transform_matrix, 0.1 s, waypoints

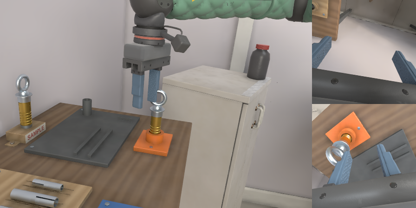R 640 -426 118, 0 -1 -100, 39 92 -1, 46. L 867 190 237, 0 0 -100, 0 100 0, 110. Base. Camera 544 117 302, 12 -94 -33, -98 -16 9
right matrix: -0.922 0.388 -0.004 0.640 0.388 0.922 -0.007 -0.426 0.001 -0.008 -1.000 0.118; gripper: 0.046
left matrix: -1.000 0.000 -0.002 0.867 0.000 1.000 0.002 0.190 0.002 0.002 -1.000 0.237; gripper: 0.110
base: 0.000 0.000 0.000

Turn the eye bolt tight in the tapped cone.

right matrix: -0.925 0.379 0.000 0.648 0.379 0.925 -0.006 -0.444 -0.003 -0.006 -1.000 0.118
left matrix: -1.000 0.000 -0.001 0.867 0.000 1.000 0.002 0.190 0.001 0.002 -1.000 0.238
base: 0.000 0.000 0.001
